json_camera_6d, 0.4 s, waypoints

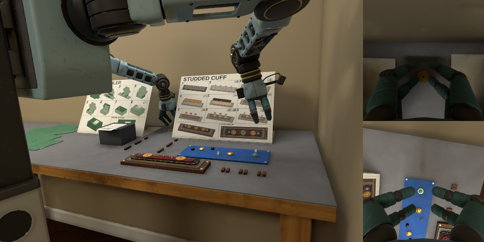R 253 5 751, 30 95 13, -25 21 -94, 26, tips 19 -21 109, 19 21 109, -19 21 109, -19 -21 109. L -50 6 1243, 19 85 49, 92 2 -40, 19, tips 19 18 131, 19 -17 131, -19 -18 131, -19 18 131. Base. Camera 293, -6 -98 -20
{"right": {"position": [0.253, 0.005, 0.751], "rotation": [0.921, -0.245, -0.302, -0.253, 0.211, -0.944], "gripper": 0.026, "thumb": [0.019, -0.021, 0.109], "index": [0.019, 0.021, 0.109], "middle": [-0.019, 0.021, 0.109], "ring": [-0.019, -0.021, 0.109]}, "left": {"position": [-0.050, 0.006, 1.243], "rotation": [0.352, -0.529, 0.772, 0.916, 0.025, -0.401], "gripper": 0.019, "thumb": [0.019, 0.018, 0.131], "index": [0.019, -0.017, 0.131], "middle": [-0.019, -0.018, 0.131], "ring": [-0.019, 0.018, 0.131]}, "base": [0.000, 0.000, 0.000]}

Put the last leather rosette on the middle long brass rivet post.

{"right": {"position": [0.252, 0.005, 0.751], "rotation": [0.921, -0.244, -0.302, -0.254, 0.211, -0.944], "gripper": 0.026, "thumb": [0.019, -0.021, 0.109], "index": [0.019, 0.022, 0.109], "middle": [-0.019, 0.022, 0.109], "ring": [-0.019, -0.022, 0.109]}, "left": {"position": [-0.049, 0.024, 1.246], "rotation": [0.352, -0.530, 0.771, 0.916, 0.024, -0.402], "gripper": 0.019, "thumb": [0.019, 0.018, 0.131], "index": [0.019, -0.018, 0.131], "middle": [-0.019, -0.018, 0.131], "ring": [-0.019, 0.018, 0.131]}, "base": [0.000, 0.000, 0.000]}
